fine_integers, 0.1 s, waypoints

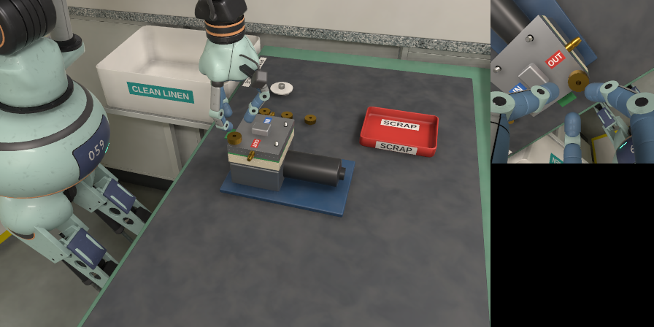R 409 -71 167, 1 1 -100, -97 -26 -1, 31, tips 0 -24 147, 20 12 146, -20 12 147. Base. Camera 595 -674 603, -21 73 -66, 97 23 -6
40869,-7144,16660,-24841,19011,-10,3088,0,-2373,14658,1985,1173,14621,-2016,1213,14673,0,0,0

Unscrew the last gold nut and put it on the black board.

40845,-8156,16697,-23152,21185,-62,3087,0,-2288,14682,1921,1201,14616,-2003,1199,14628,-52,-16,0
